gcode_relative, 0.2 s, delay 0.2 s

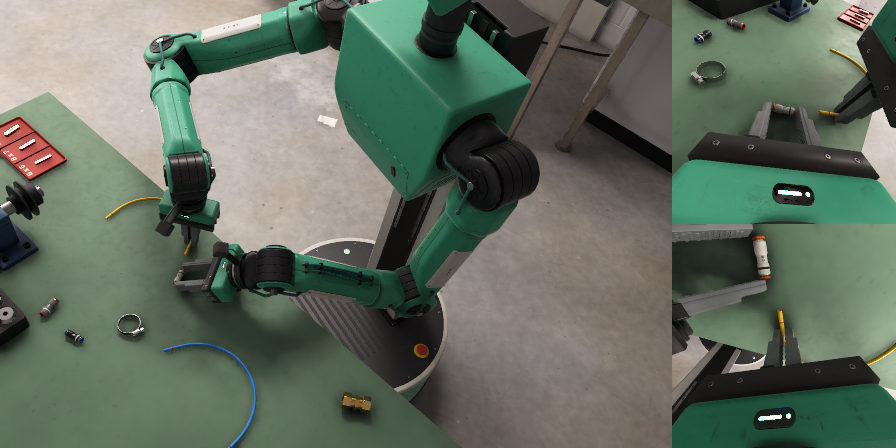R 515 -88 15, 0 0 -100, 72 -69 0, 5. L 566 -5 18, 62 -60 -51, -70 -72 0, 37. Base. Camera 824 656 1117, -43 -45 -78, -83 54 15

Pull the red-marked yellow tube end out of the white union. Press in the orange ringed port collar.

T1 G91 G1 X0.1 Y-0.2 Z11.4 A0.0 B0.0 C0.0 S25.3
T2 G91 G1 X-7.6 Y7.3 Z10.4 A0.0 B0.0 C0.0 S46.1
